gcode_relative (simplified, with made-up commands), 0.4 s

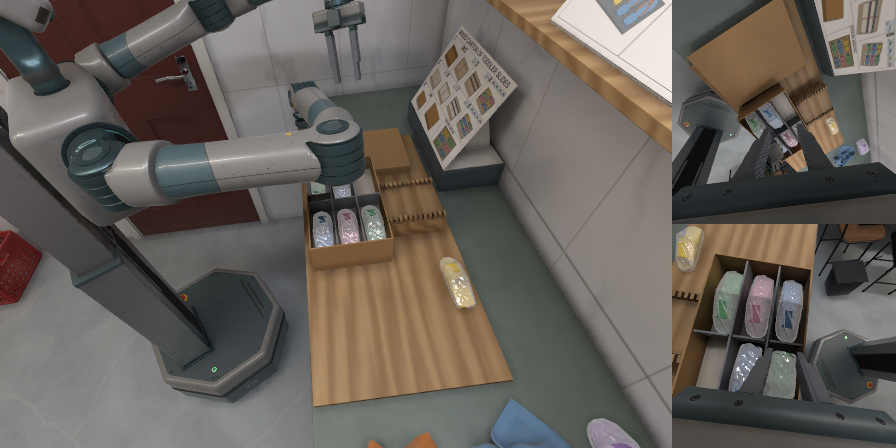R 496 -260 955, -19 -33 -92, -87 50 0, 42. L 695 -164 1189, -14 -37 -92, 61 -77 21, 48. Base. Camera 169 -900 1631, 33 56 -76, 81 -58 -8

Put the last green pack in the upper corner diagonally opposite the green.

T1 G91 G1 X-0.4 Y-0.1 Z0.3 A0.4 B0.0 C0.0 S56.7
